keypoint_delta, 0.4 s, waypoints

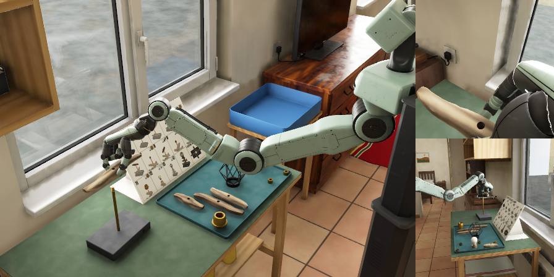R -325 920 1289, -18 87 -47, -94 0 35, 15, tips 21 31 149, 21 75 150, 8 54 76, -14 51 67. Base. Camera 1196, 0 53 85, 100 0 0

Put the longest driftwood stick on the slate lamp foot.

R498513470486500506514500496t501517496i502484495m500500500r500500500
